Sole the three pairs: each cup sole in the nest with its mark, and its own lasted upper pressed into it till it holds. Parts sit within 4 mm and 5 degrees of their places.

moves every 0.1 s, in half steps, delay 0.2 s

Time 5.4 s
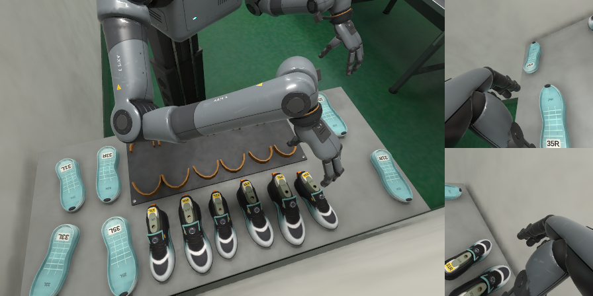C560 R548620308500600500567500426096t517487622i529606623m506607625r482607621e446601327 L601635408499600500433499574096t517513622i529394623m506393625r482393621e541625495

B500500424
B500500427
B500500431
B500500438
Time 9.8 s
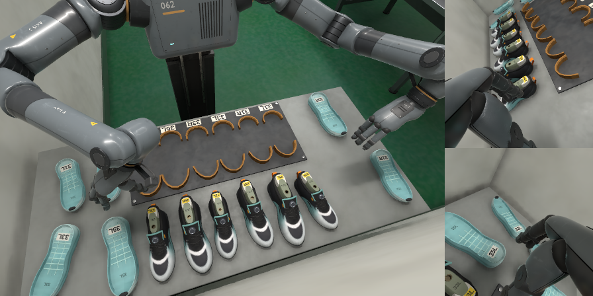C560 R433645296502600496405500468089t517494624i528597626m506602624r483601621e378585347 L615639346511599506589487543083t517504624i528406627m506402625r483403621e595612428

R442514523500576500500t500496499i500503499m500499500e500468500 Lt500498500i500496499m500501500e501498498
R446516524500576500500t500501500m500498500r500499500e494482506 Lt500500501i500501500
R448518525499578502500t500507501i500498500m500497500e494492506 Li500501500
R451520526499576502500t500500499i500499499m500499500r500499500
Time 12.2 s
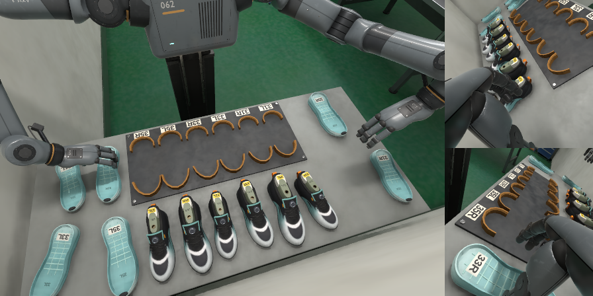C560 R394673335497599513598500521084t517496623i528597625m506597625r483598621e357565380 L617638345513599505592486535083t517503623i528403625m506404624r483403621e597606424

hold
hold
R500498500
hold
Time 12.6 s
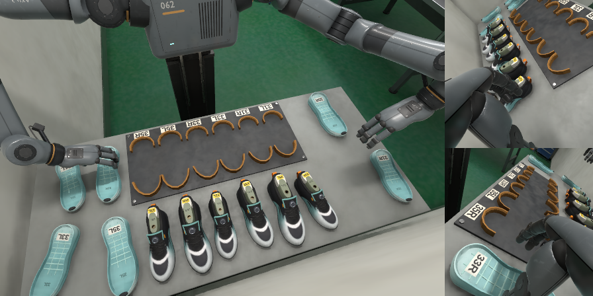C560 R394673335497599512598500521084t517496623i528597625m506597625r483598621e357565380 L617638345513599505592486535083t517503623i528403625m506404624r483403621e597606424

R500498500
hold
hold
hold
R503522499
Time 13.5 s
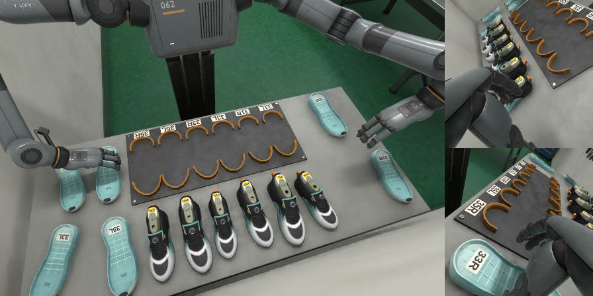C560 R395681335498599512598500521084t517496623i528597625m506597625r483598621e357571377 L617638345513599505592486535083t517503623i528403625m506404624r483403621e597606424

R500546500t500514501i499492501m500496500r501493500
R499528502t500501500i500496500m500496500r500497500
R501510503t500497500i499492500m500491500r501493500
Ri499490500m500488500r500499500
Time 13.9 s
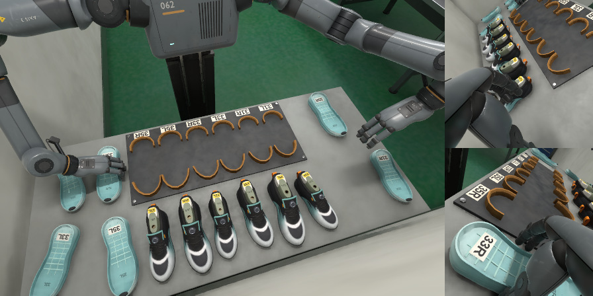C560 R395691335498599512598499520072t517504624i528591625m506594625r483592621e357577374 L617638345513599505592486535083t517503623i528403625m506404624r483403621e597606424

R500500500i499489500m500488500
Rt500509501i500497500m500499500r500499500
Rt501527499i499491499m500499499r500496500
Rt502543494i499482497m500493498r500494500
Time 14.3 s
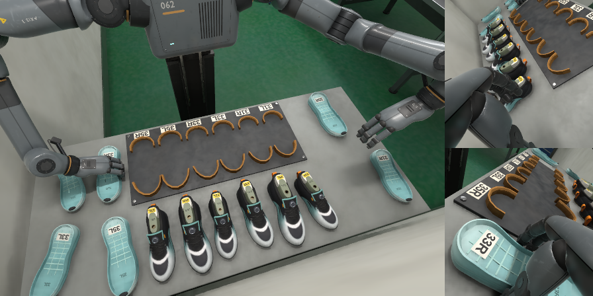C560 R395691335498599512598500520065t517499624i527581625m506581625r484590621e357578374 L617638345513599505592486535083t517503623i528403625m506404624r483403621e597606424

Rt503541493i498477496m500489498r500493500
R502494501t503540492i498474494m500487497
R504468501
R510440503i498474495
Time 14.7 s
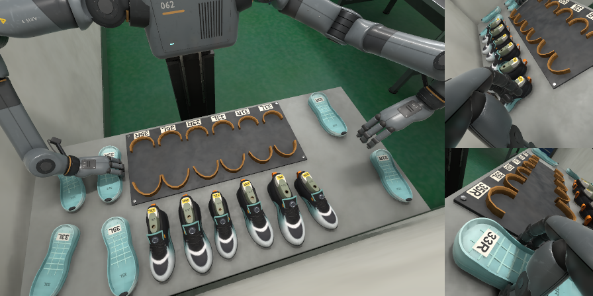C560 R395691335498599512598500520060t516506624i527582625m506583624r484589621e357578374 L617638345513599505592486535083t517503623i528403625m506404624r483403621e597606424

R539432511498498499500i498476495m500489498r500493500
R572440519
R591458524498498499500
R598478523498498499500
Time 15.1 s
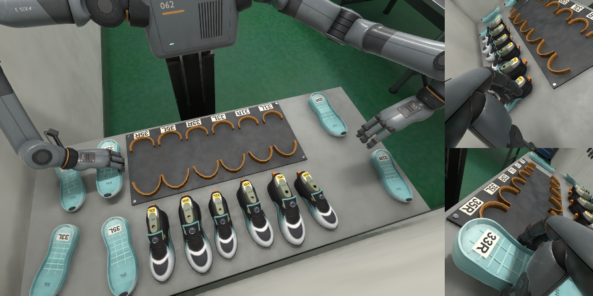C560 R404678337498599511598500521060t516505624i527581624m506582624r484588621e357568378 L617638345513599505592486535083t517503623i528403625m506404624r483403621e597606424

R603490525498498499500
R603496525496498499500
R605496526497498497500
R603496527499498497500
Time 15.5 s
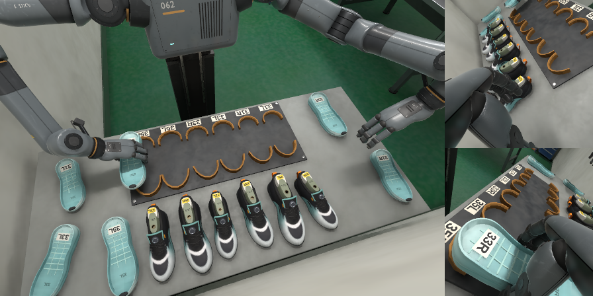C560 R423675341497600509597501523060t516505624i527581624m506582624r484588621e357569376 L617638345513599505592486535083t517503623i528403625m506404624r483403621e597606424

R603498527498498499500
R601498527496498499500e524538453
R603498525497498497500e533536445
R603500525497496497500
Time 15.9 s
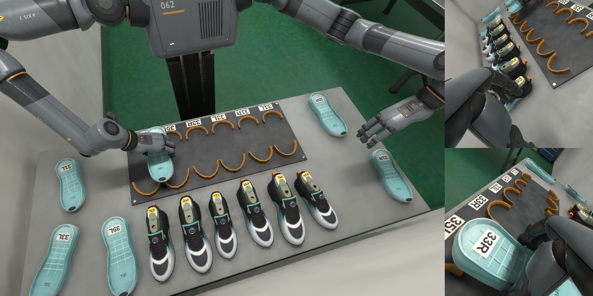C560 R446675347498600507597501524060t516505624i527581624m506582624r484588621e360577369 L617638345513599505592486535083t517503623i528403625m506404624r483403621e597606424

R603508527
R599514526498498499500
R586520522
R568520518498500499500t504542492
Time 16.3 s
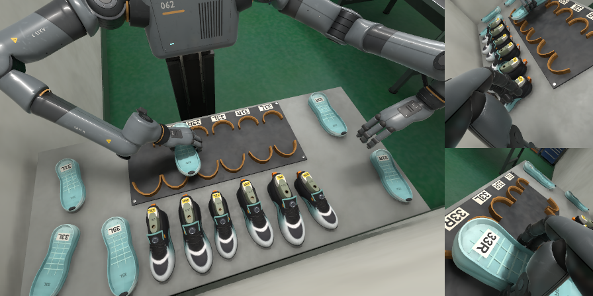C560 R472677353499600505596500527060t516505624i527581624m506582624r484588621e373589352 L617638345513599505592486535083t517503623i528403625m506404624r483403621e597606424

R539512511
R510504503499500497500
hold
R497498501
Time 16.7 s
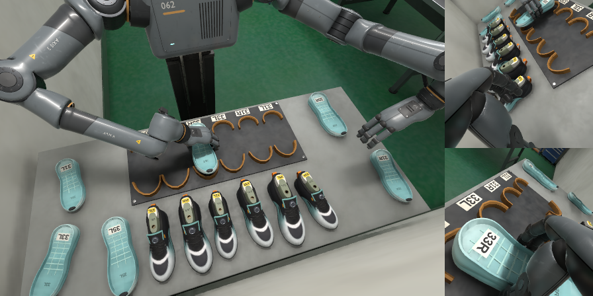C560 R481680356499600504596500527060t516505624i527581624m506582624r484588621e381593346 L618638345513599505592486535083t517503623i528403625m506404624r483403621e597606424

R500502500
R498514499498498499500
R496528501496498499500
R494528506
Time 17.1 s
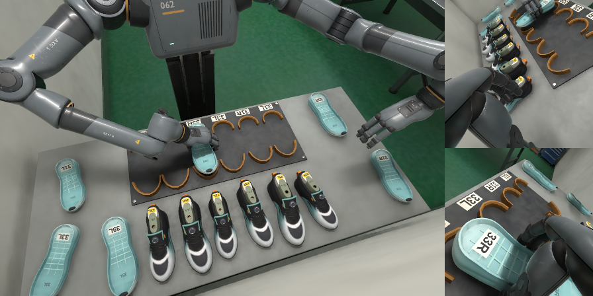C560 R481681356500600503596500528060t516505624i527581624m506582624r484588621e381594347 L617638345513599505592486535083t517503623i528403625m506404624r483403621e597606424

R494522513
R496516518502500501500
R497510516506500502500
R498512506511500504500
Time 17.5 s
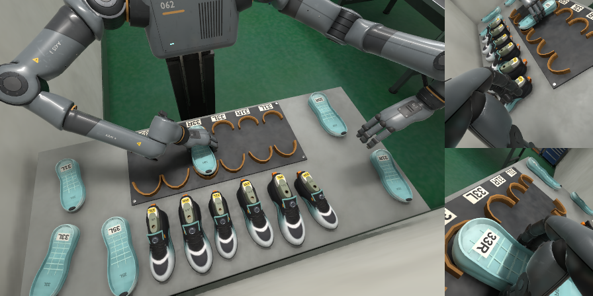C560 R480687358500600502596499528060t516505624i527581624m506582624r484588621e381597347 L617638345513599505592486535083t517503623i528403625m506404624r483403621e597606424

R501514498514500502500
R498510499510500501500
hold
R499500502
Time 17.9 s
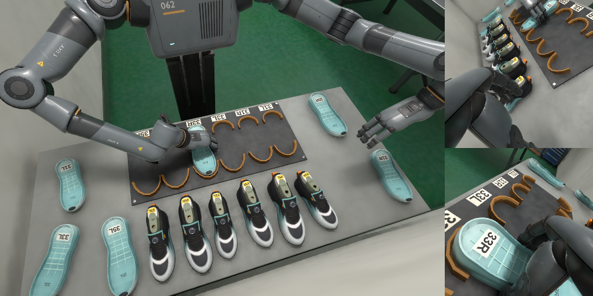C560 R480689359498599511596499528060t516505624i527581624m506582624r484588621e382600348 L618638345513599505592486535083t517503623i528403625m506404624r483403621e597606424

hold
Rt504532496i498481497m500492499r500495500
Rt501511500i499494500m500497500r500498500
R499498502t500499500i500501500m500501500r500501500
R499496502t500499500i500501500m500501500r500502500
R497494501t500499500i500502500m500502500r500502500
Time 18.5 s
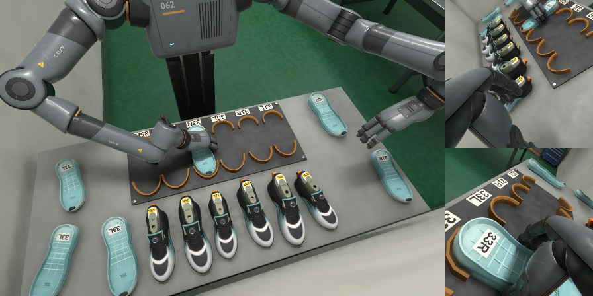C560 R480689359498599511596499528061t517504624i527581624m506582624r484588621e382600348 L618638345513599505592486535083t517503623i528403625m506404624r483403621e597606424

Rt500499500i500502500m500502500r500503500
Rt500496500i501507500m500507500r500505500
Rt500494500i501511500m500509500r500505500
Rt501497500i501508500m500508500r500502500
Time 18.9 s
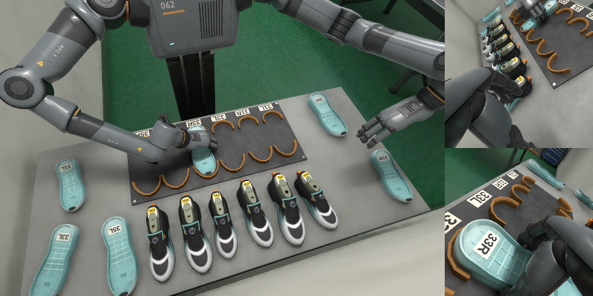C560 R479688359498599511596499528066t516502624i527585625m506585624r483591621e381600348 L617638345513599505592486535083t517503623i528403625m506404624r483403621e597606424

Rt501501500
hold
R500502500t500502500
hold
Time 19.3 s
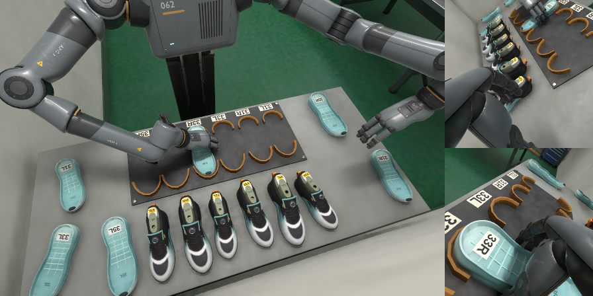C560 R479688359498599511596499528078t517499624i528594625m506593624r483594621e381600348 L617638345513599505592486535083t517503623i528403625m506404624r483403621e597606424

hold
hold
R498468499
R492440498499498502500
R461446489
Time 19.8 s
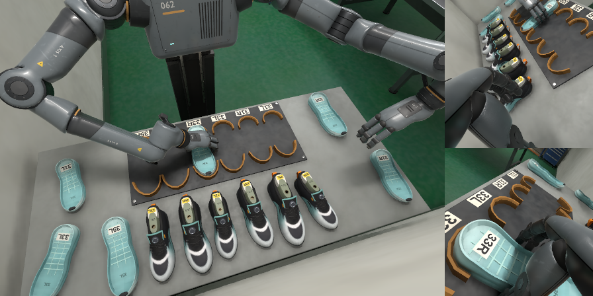C560 R479689359498599511596499528077t517500624i528594625m506594624r483594621e382600348 L617638345513599505592486535083t517503623i528403625m506404624r483403621e597606424

R427464480499496502500t500499500m500501500
R406480473501494504500
R400490471501494504500r500501500
R398494471501496504500
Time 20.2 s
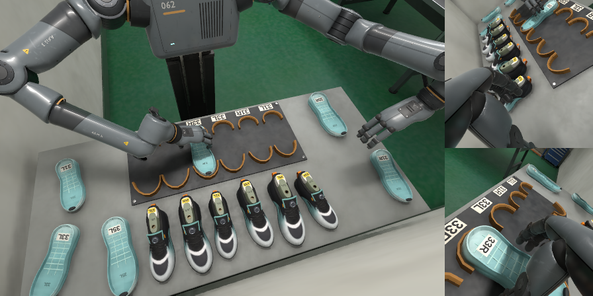C560 R469677356496599510595501530078t517499624i528594625m506594624r483594621e371588355 L618638345513599505592486535083t517503623i528403625m506404624r483403621e597606424

R400496471499496504500i500501500
R400496471499494504500
R400496471501494504500m500501500
R400496471501496504500
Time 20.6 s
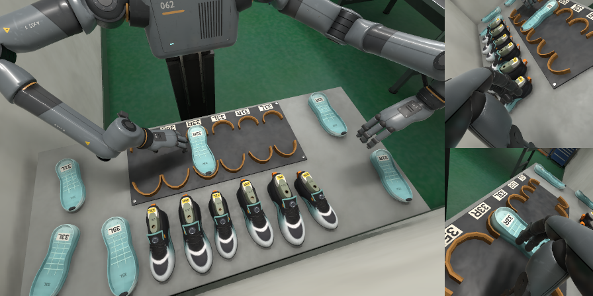C560 R449676350494599509594503533079t517499624i528594625m506594624r483595621e363581364 L617638345513599505592486535083t517503623i528403625m506404624r483403621e597606424

R401496470498496506500t500499500r500501500
R402496472498496506500
R402496472501496504500i500501500m500501500
R400494471501494504500
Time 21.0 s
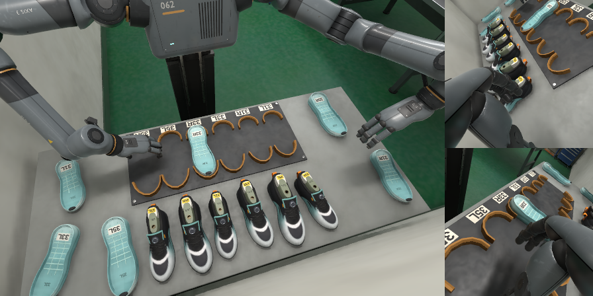C560 R424674343490599508593506537080t517498624i528595625m506595624r483595621e358571374 L617638345513599505592486535083t517503623i528403625m506404624r483403621e597606424

R402494472498494506500r500501500
R401496470498496506500
R402496472499496504500t500499500i500501500m500501500
R402494472499496504500
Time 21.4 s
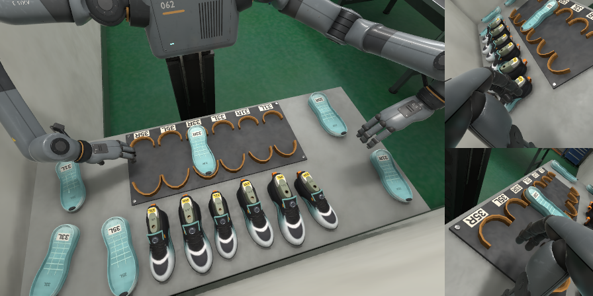C560 R402673336487599507591509540081t517498624i528596625m506596624r483596621e357566377 L617638345513599505592486535083t517503623i528403625m506404624r483403621e597606424

R400494471498496506500
R400496471498494506500
R402500472
R416506475499496504500
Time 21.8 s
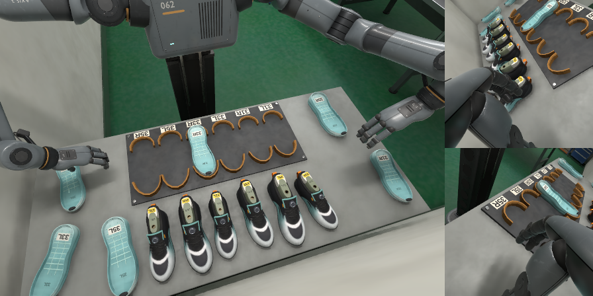C560 R380672330484599506590512543083t516497624i528597625m506597624r483596621e357566378 L617638345513599505592486535083t517503623i528403625m506404624r483403621e597606424

R435512481
R463510490
hold
hold
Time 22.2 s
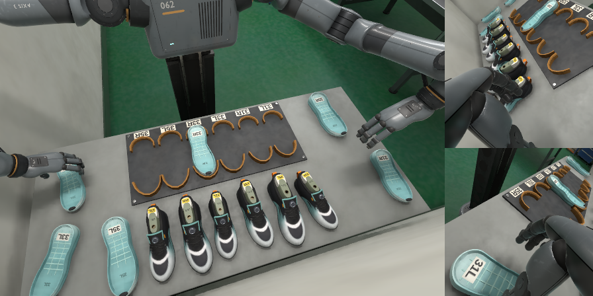C560 R363673325483598505588513545083t516497624i528597625m506597624r483596621e357570376 L617638345513599505592486535083t517503623i528403625m506404624r483403621e597606424

hold
R500520500499500502500e504506489
R499544502t500502500i500498500m500499500r500499500
R499554502t500504500i500497500m500498500
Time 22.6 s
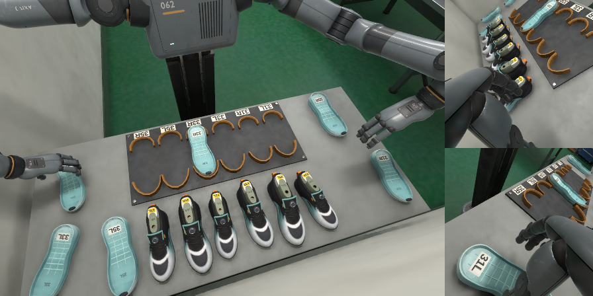C560 R363673325482598505588514545083t516497624i528597625m506597624r483596621e357570376 L618638345513599505592486535083t517503623i528403625m506404624r483403621e597606424

R499556504t500501500r500498500
R499552502t500501500r500495500
R501544503t501512501i499493501m500496500r501493500
R502526501499502502500t500501500i500497500m500498500r500499500
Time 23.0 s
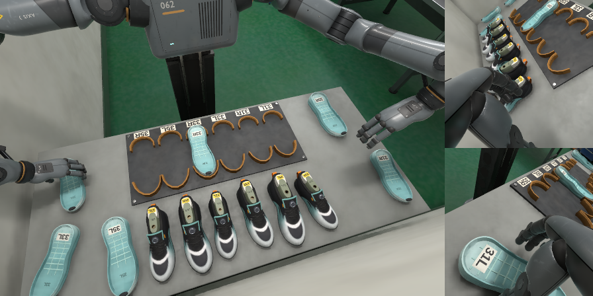C560 R362684326482598505588514545078t517500624i528594625m506595624r483595621e358576372 L617638345513599505592486535083t517503623i528403625m506404624r483403621e597606424

Rt500505500i499493500m500493500r500496500
Rt500495499i499491499m500489500r501491500
Ri499489500m500488501r501488500
Ri499494500m500488501r501489500
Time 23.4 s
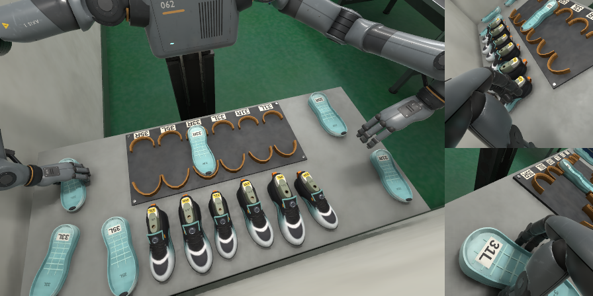C560 R363690326481598505588515545068t517504624i527587625m506590624r484589621e359581371 L618638345513599505592486535083t517503623i528403625m506404624r483403621e597606424

R498500499i500495500m500495500r500502500
Rt500504501i500498500m500499500r500499500
Rt501522500i499490499m500497499r500497499
R502496501t502538496i499482496m500492498
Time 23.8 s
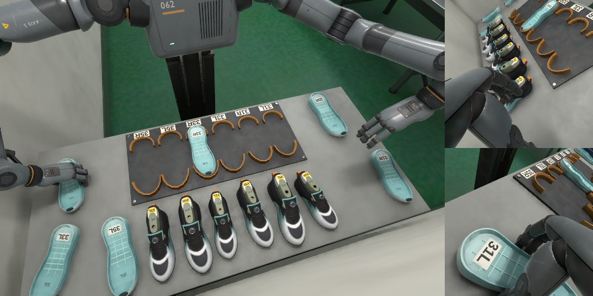C560 R363690326481598505588515545062t517500623i526579625m506578625r485579621e359581371 L617638345513599505592486535083t517503623i528403625m506404624r483403621e597606424

R511474504t503545492i498476494m500489497r500494499
R529452507t503542492i498475494m500489497
R562456516t503543491i498473493m500487496
R592472526498502499500m500487497r500493499
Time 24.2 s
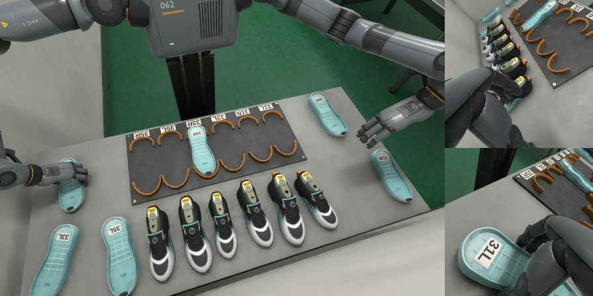C560 R363688326481598505588515545056t517505624i526579625m506578624r484580621e359579372 L617638345513599505592486535083t517503623i528403625m506404624r483403621e597606424

R604480530
R604482530501504498500
R606484529
R606484530499502497500
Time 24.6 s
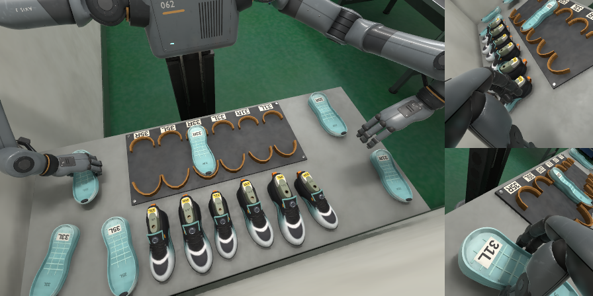C560 R381681331481598504589516543056t517506624i526578625m506578624r484580621e358570375 L618638345513599505592486535083t517503623i528403625m506404624r483403621e597606424

R604486530499502497500
R604486530499504497500
R606488530
R605488528498502499500
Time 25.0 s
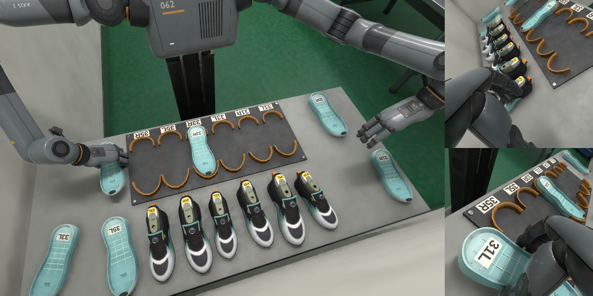C560 R404678337482598503590515541056t517506624i526578625m506578624r484580621e358569375 L617638345513599505592486535083t517503623i528403625m506404624r483403621e597606424

R605490528498504499500
R606490530e519526460
R606490530501502498500
R606490529499504497500
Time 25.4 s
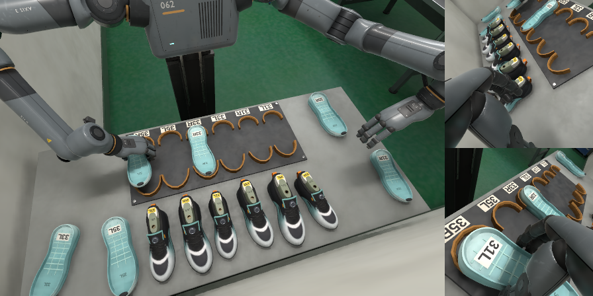C560 R431675345482598503591516538056t517506624i526578625m506578624r484580621e361575368 L617638345513599505592486535083t517503623i528403625m506404624r483403621e597606424

R604490530
R606488530499504497500
R606488530
R604490530498502499500
